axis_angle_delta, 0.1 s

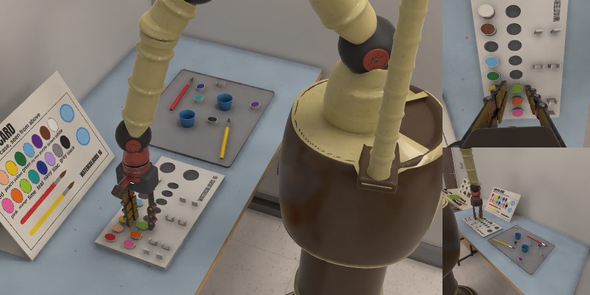R 523 166 44, 0 0 -100, -98 19 0, 42. Base. Camera 63 1256 1284, 17 -74 -65, -97 -23 1

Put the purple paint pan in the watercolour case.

position: -0.6 -1.5 2.4; rotation: -0.26 0.31 0.91 0.3
base: 0.0 0.0 0.0
